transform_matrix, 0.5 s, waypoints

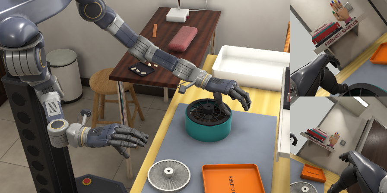R 429 -237 180, 81 14 -57, 58 -5 81, 96, tips 15 -12 123, 21 106 124, 4 106 125, -13 107 122, -28 104 102. L 672 104 127, 60 -12 -79, -78 15 -61, 63, tips 18 -8 124, 24 -87 125, 6 -87 125, -10 -41 66, -21 -39 59. Base. Camera 818 -1031 972, -33 75 -57, 93 36 -6
right matrix: -0.086 0.584 0.807 0.429 0.988 -0.052 0.143 -0.237 0.125 0.810 -0.573 0.180; gripper: 0.096; thumb: 0.015 -0.012 0.123; index: 0.021 0.106 0.124; middle: 0.004 0.106 0.125; ring: -0.013 0.107 0.122; little: -0.028 0.104 0.102
left matrix: -0.194 -0.777 0.598 0.672 -0.981 0.153 -0.118 0.104 0.000 -0.610 -0.792 0.127; gripper: 0.063; thumb: 0.018 -0.008 0.124; index: 0.024 -0.087 0.125; middle: 0.006 -0.087 0.125; ring: -0.010 -0.041 0.066; little: -0.021 -0.039 0.059
base: 0.000 0.000 0.000

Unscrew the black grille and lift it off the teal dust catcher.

right matrix: -0.086 0.584 0.807 0.429 0.989 -0.051 0.142 -0.236 0.124 0.810 -0.573 0.180
left matrix: -0.191 -0.777 0.600 0.606 -0.982 0.151 -0.117 0.185 0.000 -0.612 -0.791 0.127; gripper: 0.071; thumb: 0.015 -0.002 0.124; little: -0.021 -0.040 0.059
